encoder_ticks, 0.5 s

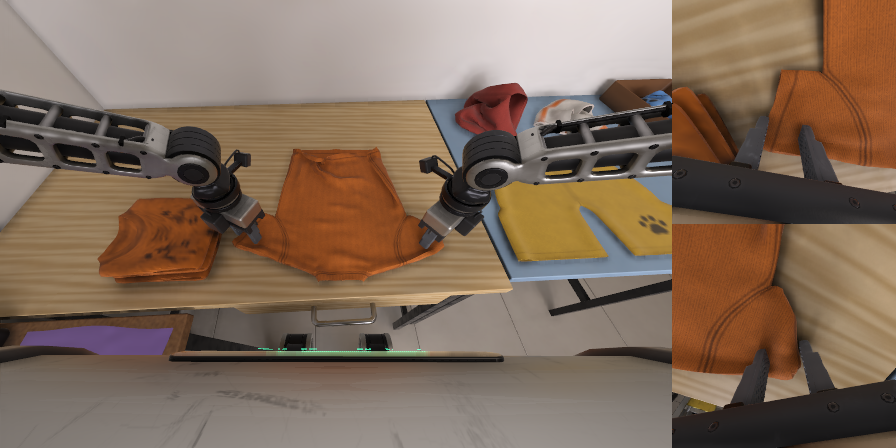R joints 99 52 -124 125 79 -65 33, 338 -204 815, 0 0 -100, 65 -76 0, 36. L joints 100 48 -125 123 81 -63 48, 346 191 815, 0 0 -100, -45 -89 0, 36. Torso joints 374. Base. Head 0 58. Camera 109 0 1233, 53 0 -85, 0 -100 0
3179,2641,637,3469,2945,1309,2425,36,3191,2596,624,3447,2964,1329,2597,36,374,0,0,2048,2049,2709

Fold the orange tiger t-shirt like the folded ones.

3179,2653,632,3481,2936,1308,2426,36,3190,2604,620,3460,2956,1328,2605,36,374,0,0,2048,2049,2708
